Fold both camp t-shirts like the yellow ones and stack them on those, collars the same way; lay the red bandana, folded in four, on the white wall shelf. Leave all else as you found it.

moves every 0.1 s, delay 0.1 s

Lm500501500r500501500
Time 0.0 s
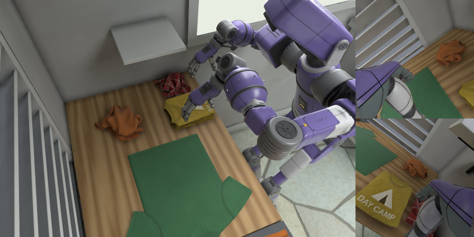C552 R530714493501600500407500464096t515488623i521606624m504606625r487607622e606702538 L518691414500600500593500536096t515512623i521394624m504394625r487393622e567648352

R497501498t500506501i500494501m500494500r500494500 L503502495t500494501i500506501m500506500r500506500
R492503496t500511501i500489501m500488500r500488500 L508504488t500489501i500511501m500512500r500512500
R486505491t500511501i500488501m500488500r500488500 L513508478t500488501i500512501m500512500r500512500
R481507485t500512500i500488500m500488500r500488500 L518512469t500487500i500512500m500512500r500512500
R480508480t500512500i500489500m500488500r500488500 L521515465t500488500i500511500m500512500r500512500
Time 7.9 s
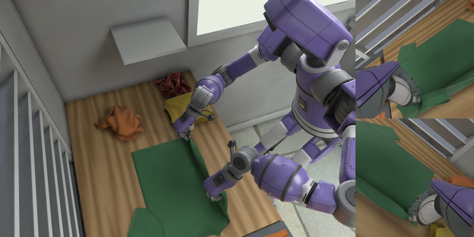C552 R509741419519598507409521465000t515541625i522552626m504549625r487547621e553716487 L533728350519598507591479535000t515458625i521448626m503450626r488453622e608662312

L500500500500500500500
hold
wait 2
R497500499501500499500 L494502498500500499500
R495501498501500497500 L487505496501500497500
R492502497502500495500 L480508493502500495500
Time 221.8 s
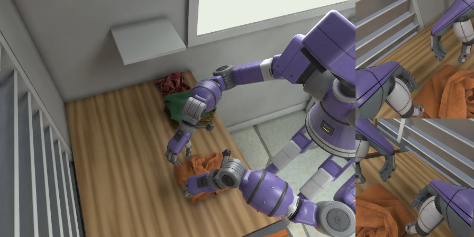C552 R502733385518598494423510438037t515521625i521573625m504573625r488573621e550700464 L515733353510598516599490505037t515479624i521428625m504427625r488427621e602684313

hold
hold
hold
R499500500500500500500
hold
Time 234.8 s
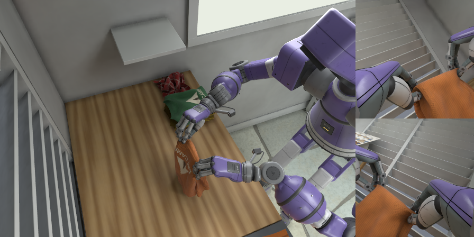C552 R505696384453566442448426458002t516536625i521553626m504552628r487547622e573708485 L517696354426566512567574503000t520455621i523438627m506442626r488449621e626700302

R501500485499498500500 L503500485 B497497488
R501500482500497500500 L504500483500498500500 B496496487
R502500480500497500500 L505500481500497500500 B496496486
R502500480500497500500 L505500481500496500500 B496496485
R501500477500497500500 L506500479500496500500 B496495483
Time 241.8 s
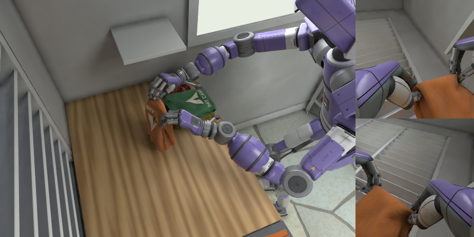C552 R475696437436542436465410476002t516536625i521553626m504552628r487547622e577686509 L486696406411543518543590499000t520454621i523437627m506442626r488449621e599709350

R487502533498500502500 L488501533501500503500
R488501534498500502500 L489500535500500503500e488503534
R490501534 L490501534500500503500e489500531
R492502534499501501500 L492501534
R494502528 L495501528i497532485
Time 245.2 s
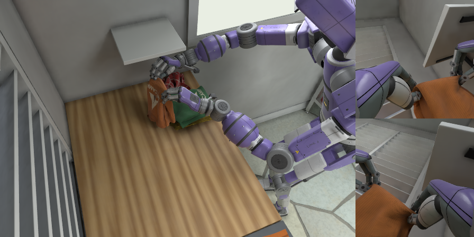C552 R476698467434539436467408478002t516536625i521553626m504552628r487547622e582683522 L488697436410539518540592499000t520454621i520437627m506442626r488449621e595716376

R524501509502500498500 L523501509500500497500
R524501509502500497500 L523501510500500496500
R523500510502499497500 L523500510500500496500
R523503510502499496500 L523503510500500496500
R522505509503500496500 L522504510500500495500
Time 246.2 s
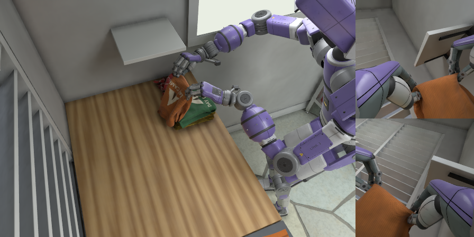C552 R500704477440554441455416469002t516535625i521553626m504552628r487547622e602679544 L513704446418554518555584499000t520455621i520437627m506442626r488449621e604722376

R509511504502500496500 L508511504499500496500
R504505502 L504505502500500498500
hold
hold
hold
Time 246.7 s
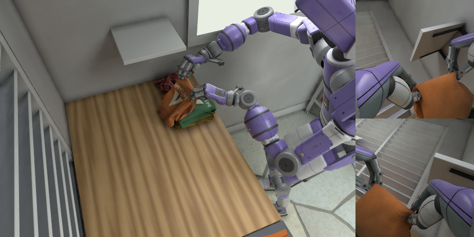C552 R505709479444559442450420467002t516535625i521553626m504552627r487547622e605678546 L517708448422559518560580498000t520455621i520438627m506442626r488449621e607724377

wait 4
R504500502501500499500 L504500502500500499500
R509501504 L509501503
R514502506501500498500 L515503506500500498500
R517504508501500498500 L518505507500500497500
R518506509502500497500 L519506508500500496500
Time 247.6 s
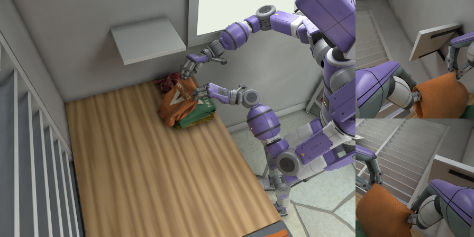C552 R509709481445561443449421465002t516535625i521553626m504552627r487547622e608676548 L521709450423561518562578498000t520455621i520438627m506442626r488449621e608725378

R518509508502500496500 L518507508500500496500e508504504
R517511507502500496500 L517510507500500496500e507503503
R516513506503500496500 L516513506500500495500
R514514506503500496500 L514515505500500495500
R512515505503500496500 L512515505500500495500
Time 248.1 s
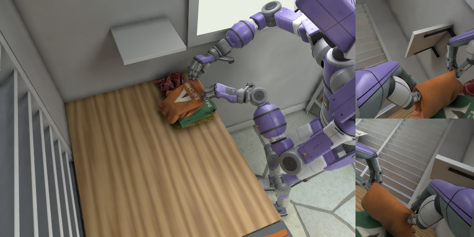C552 R519716485449568447443427462002t516535625i521553626m504552627r488547622e616674553 L531716454429568518569573498000t520455621i520438627m506442626r488449621e614728380

R509514505502500496500 L509513504500500496500
R506510503501499497500 L506509503500500497500
R503505501501499499500 L503505501
hold
hold
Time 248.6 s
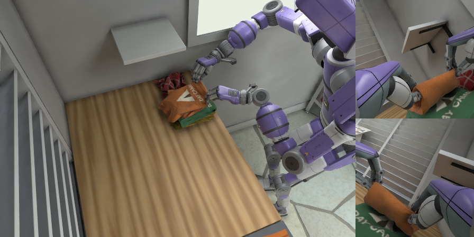C552 R522721487452571448441430459002t516535625i521553626m504552627r488547622e617673553 L534720455432571518572569498000t520455621i520438627m506442626r488449621e617729381

hold
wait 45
R502502501501501499500 L502503501500500499500
R505505502 L505506502500500498500
R507509503501500498500 L507509503500500497500
R509511504502499497500 L509510503500500497500
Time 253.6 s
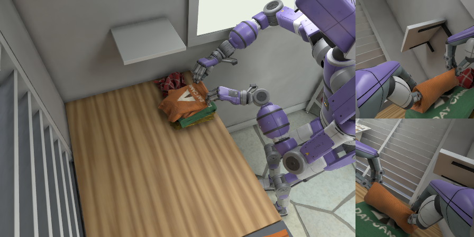C552 R524723487453573449439432459002t516535625i521553626m504552627r488547622e618673554 L536723456434573518574568498000t520455621i520438627m506442626r488449621e618730382

R509512504502500496500 L509512504500500496500
R509513503502500496500 L509513504500500496500
R509514503502500497500 L509514503500500497500e504502500
R508513503502500498500 L508513503500500497500e504501499
R506511502501500498500 L506511502
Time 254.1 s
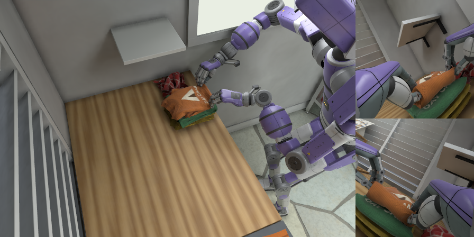C552 R529730489457577452436437456002t516535625i521553626m504552627r488547622e620673554 L541730458438577518578563498000t520455621i520438626m506442626r488449621e621731383

R504508502501500498500 L504508502500500498500
R502505501 L502505501
hold
hold
hold
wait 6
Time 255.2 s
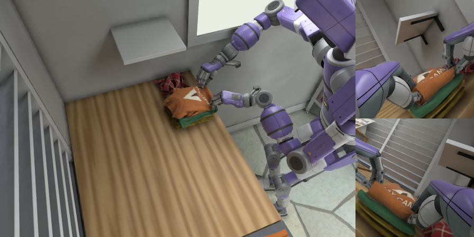C552 R530732490459578453435439456002t516535625i521553626m504552627r488547622e620673554 L542732458440578518579562498000t520455622i520438626m506442626r488449621e622731383

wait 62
R501500500 Li499530487
R501499500t505541478i498475487m502485491r500502500 L500499500t501471483i499527488m499513493r500499500
Rt502522491i499492495m501498495r500509500 L501498500t498489494i500514494m498504496r499493501
R500498501t500500498i500508499m501512499r500516500 L501498500t495510502i499500498m498495499r500491500
R500498501t500492499i501515500m501514499r500512500 L501498500t495516503i498496499m499493499r500487500
R501498500t499489500i500511499m501512499r500510500 L500497501t495517503i499495500m500492500
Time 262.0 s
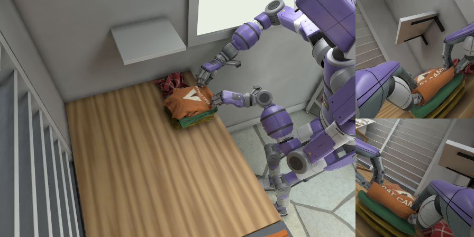C552 R530732490459578453435439456008t516536624i521559626m504559626r487559622e620673555 L542731458440578518579562498007t518461623i521438625m504439625r488441622e623731383

R501498500m501506500r500506500 L500497501t497511501m500496500
R500498500t500497501i500501500m500501500 L500498500t499503500i500499500
R501498500t500500501i500499500 L501498500t500499500
R504498501t500505500i500499500r500497500 L503498501
R506498502t501510498i500497499m500498499r500496500 L507498503
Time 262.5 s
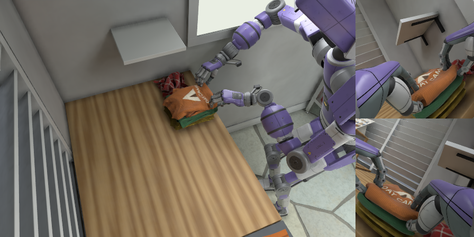C552 R531731490459578453435439456025t515527625i521567625m504567625r487566622e621672555 L543730458440578518579562498024t515473625i521434625m504434625r488434622e622731383

R510498503t501512497i500496499 L510498504500500499500
R513498505501500499500t501506499i500497500 L513498504
R514497505t500501500i500499500r500499500 L514498504500500498500
R513496504501500499500t500498501i500501501r500499500 L513497504
R513495503t499498501i500501500m500499501r500498500 L513496504499500499500e503501504
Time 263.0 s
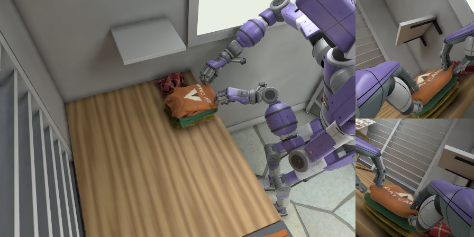C552 R538729492460579454434440455013t516536623i521564625m504565624r488562622e627669557 L550729461441579518580560498024t515472625i521434625m504434625r488434622e626732386

R513494502500500499500t499491501i500502500m500501501r500504500 L513494503499500499500e502501503
R510492500i500501500 L510491501500500499500
R507489498 L507489499
R504487497 L504487498
R502486497 L502486497
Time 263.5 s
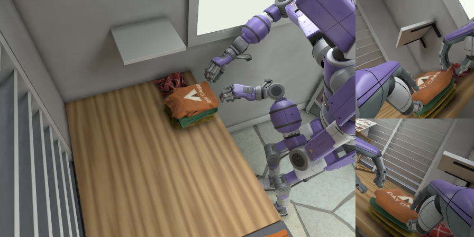C552 R542724492460580454433441455023t515528624i521565625m504566625r487566622e632664559 L555723461442580517581559497024t515472625i521434625m504434625r488434622e627732387

R501485497 L501485497
R502486497 L501486497
R501489498 L501489497
R501492498 L501492498
R500496499 L500496499
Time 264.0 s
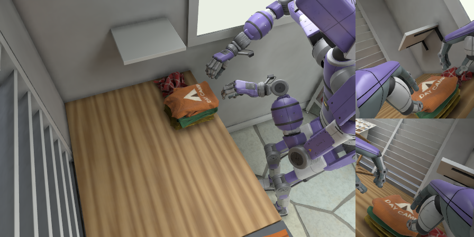C552 R543718491460579454433441455023t515528624i521565625m504566625r487566622e634662559 L555717459442580517581559497024t515472625i521434625m504434625r488434622e626732389

R500499500 L500498500
hold
hold
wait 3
R501501500
hold
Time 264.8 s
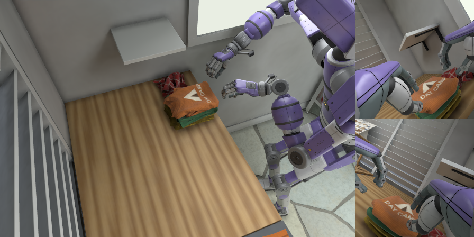C552 R543717491460579454433441455023t515528624i521565625m504566625r487566622e634662559 L555716459442580517581559497024t515472625i521434625m504434625r488434622e626732389

R500500500501500500500
hold
hold
R500500499
R497500498501500500500
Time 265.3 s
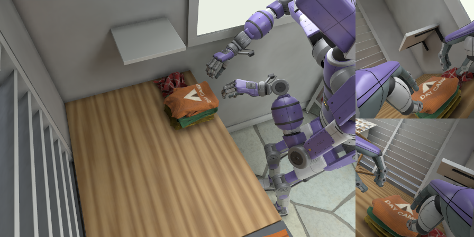C552 R543717491460580455433441454023t515528624i521565625m504566625r487566622e634662559 L555716459442580517581559497024t515472625i521434625m504434625r488434622e626732389

R492500497503500501500
R486500495504501502500
R481499493506501502500
R477499491508502502500
R473497491508504503500
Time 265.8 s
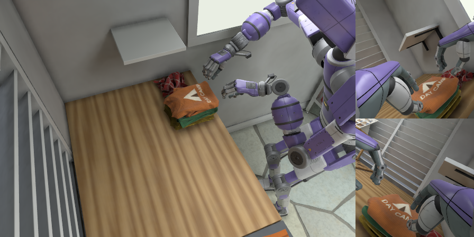C552 R538717489459582460434443451023t515528624i521565625m504566625r487566622e629664558 L555716459442580517581559497024t515472625i521434625m504434625r488434622e626732389

R471496491508505503500e483523492
R471494494508506503500e483525490
R471494497508508502500e485528489
R473495500507510500500e486532486
R476497506505511498500e490533485
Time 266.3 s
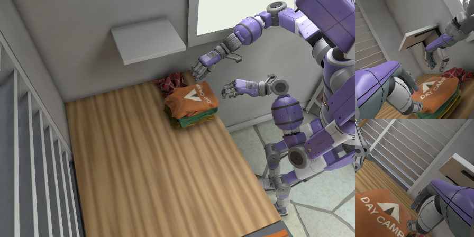C552 R522715485452585477431448450023t515528624i521565625m504566625r487566622e620676554 L555717459442580517581559497024t515472625i521434625m504434625r488434622e626732389

R481500512503512496500e494534484
R487503518503513494500e497534483
R493507523502513492500e501533482
R498511525500513491500e504531483
R503515527500512490500e506529483
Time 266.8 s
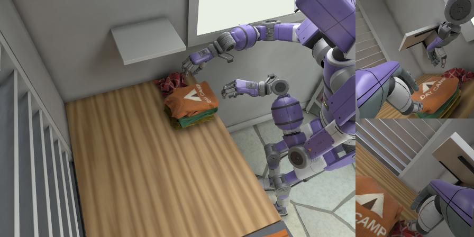C552 R514716493458590493417458463023t515528624i521565625m504566625r487566622e617694545 L555716459442580517581559497024t515472625i521434625m504434625r488434622e626732389

R508517526499510489500e507525484
R510517523499509490500e508520487
R511517520499508491500e507517489
R510513516499506492500e506513491
R508508511499504495500e504508494
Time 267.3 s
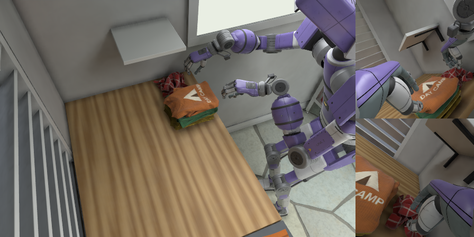C552 R519726507475597497405475481023t515528624i521565625m504566625r487566622e621707537 L555717459442580517581559497024t515472625i521434625m504434625r488434622e626732389

R504504505e502504497
R501501501500500499500
hold
hold
hold
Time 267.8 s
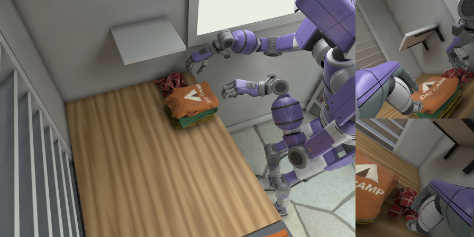C552 R521728510480598496403479484023t515528624i521565625m504566625r487566622e622709536 L555716459442580517581559497024t515472625i521434625m504434625r488434622e626732389

R497502497500499500500t500496500i500505500m500504500r500505500
R494505494499498499500
R491509492499496497500
R489512490499495496500
R489514490499495496500m500501500
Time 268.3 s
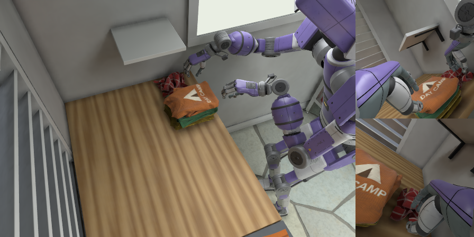C552 R518731507483598495404482480031t514524624i521570625m504570625r487571622e619709534 L555716459442580517581559497024t515472625i521434625m504434625r488434622e626732389

R490514490500495496500
R491515492501495495500
R493518492501496495500
R494519494501496496500
R495519494501497496500
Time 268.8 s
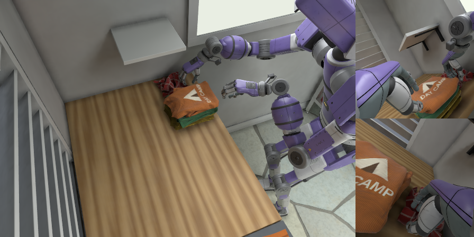C552 R513741502493600494405492471032t515524624i521570625m504571625r487571622e610709529 L555716459442580517581559497024t515472625i521434625m504434625r488434622e626732389

R496518496501498497500
R498519497
R499516498
R500512500
hold
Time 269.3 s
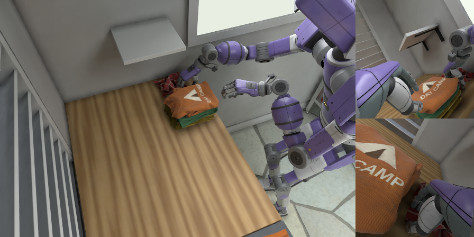C552 R512749500496600495405495469032t515524624i521570625m504571625r487571622e609711526 L555716459442580517581559497024t515472625i521434625m504434625r488434622e626732389

hold
Rt500499501
hold
Rt500501500i500498500m500497500r500497500
Rt500505500i500496500m500495500r500495500
R500503500i500496500m500495500r500495500
Ri500496500m500495500r500495500
Rt500506500i500496500m500495500r500495500
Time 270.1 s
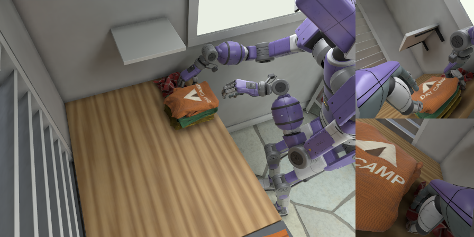C552 R512749500496600495405495469026t515525625i521567625m504566625r487566622e609711526 L556716459442580517581559497024t515472625i521434625m504434625r488434622e626732389

Ri500496500m500495500r500495500
Rt500507500i500496500m500495500r500495500
R500503499500500500500t500507499i500496500m500495500r500495500
Rt500508499i500495500m500495500r500495500
Rt500507499i500495500m500495500r500494500
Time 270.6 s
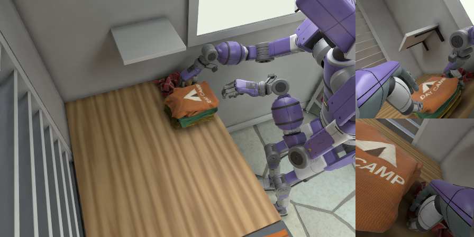C552 R512750500496600495405495469013t515531625i521560625m504558626r487558622e608711526 L556716459442580517581559497024t515472625i521434625m504434625r488434622e626732389

Rt500506500i500495500m500494500r500494500
Rt500505500i500495500m500494500r500494500
Rt500506500i500495500m500494500r500494500
Rt500507500i500495500m500495500
Rt500507499i500494499
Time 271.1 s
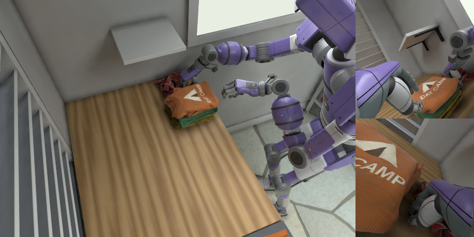C552 R512749500496600495405495469000t515537625i521553626m504549626r487549622e609711526 L556716459442580517581559497024t515472625i521434625m504434625r488434622e626732389

Rt500509499
Ri500498500m500498499
Rt502521492i499490496m501493496
Rt504537480i497480490m502488493
Rt507546470i496473485m502486491
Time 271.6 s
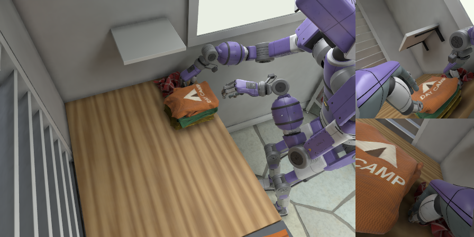C552 R512750500496600495405495469000t514543625i522549625m504546625r487547622e609711526 L556716459442580517581559497024t515472625i521434625m504434625r488434622e626732389

Rt508542472
Rt508539474m502489493
hold
R499501500
hold
hold
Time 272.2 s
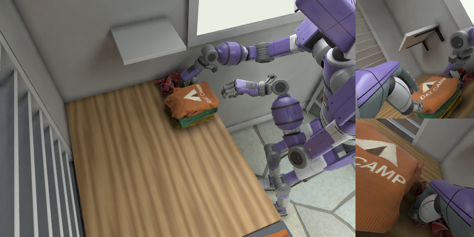C552 R512750500496600495405495469000t514548623i522549625m504545624r487547622e609711526 L556716459442580517581559497024t515472625i521434625m504434625r488434622e626732389

hold
R499501500
hold
hold
R499501499
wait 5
R500496501
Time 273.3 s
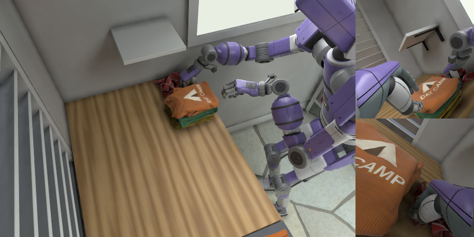C552 R511750500496600495405495469000t514548623i522549625m504545624r487547622e608711525 L556716459442580517581559497024t515472625i521434625m504434625r488434622e626732389

R501492501500500501500
R501486502499501502500
R503483504499502502500
R503481505499502503500
R504481506499501504500
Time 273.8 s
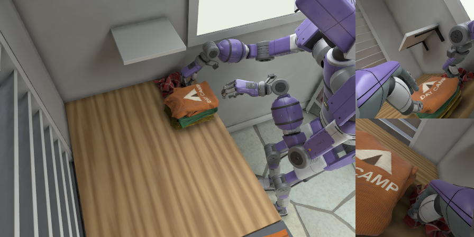C552 R512743502492600494405491471000t514548623i522549625m504545624r487547622e610710528 L555716459442580517581559497024t515472625i521434625m504434625r488434622e626732389

R504482506499501505500t501496501i499501500m500506501r500504500
R505483507499502505500t500495501i500502501m499506502
R505487506500502504500t499495500i500501500
R503491505500502503500t500505497i500494498m499501500
R501496502t500504498i500495498m499501500
